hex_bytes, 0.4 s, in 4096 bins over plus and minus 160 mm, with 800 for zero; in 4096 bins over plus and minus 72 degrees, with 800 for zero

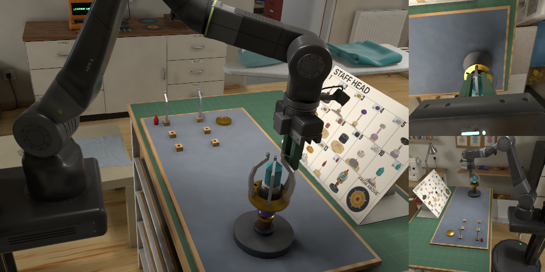R 201 458 704, 0 100 0, 32 0 -95, 18. Base. Camera 1539, 2 50 87, 100 -4 0

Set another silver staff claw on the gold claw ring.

8017E868B800800800D5B800800800
